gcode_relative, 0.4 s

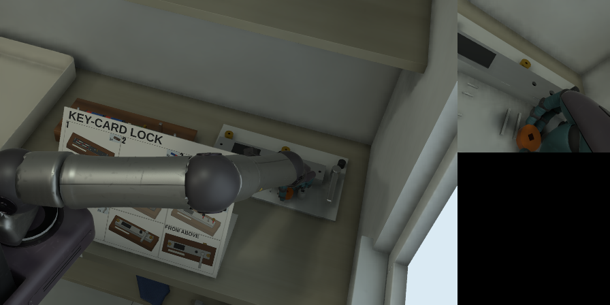R 569 -364 826, 0 0 -100, 100 -3 0, 30, tips 15 24 125, 23 69 125, 6 69 126, -10 40 62, -21 40 56. Base. Camera -358 -563 1938, 63 26 -73, 46 -88 9

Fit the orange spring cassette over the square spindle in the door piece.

G91 G1 X14.7 Y54.7 Z49.7 A-0.2 B0.1 C-4.6 S14.9
M100 (thumb) 0.5 1.3 -0.7
M100 (index) -0.6 -1.2 0.1
M100 (middle) 0.9 -0.8 -0.5
M100 (ring) 0.1 0.5 -3.0
M100 (little) -0.4 0.3 -2.4
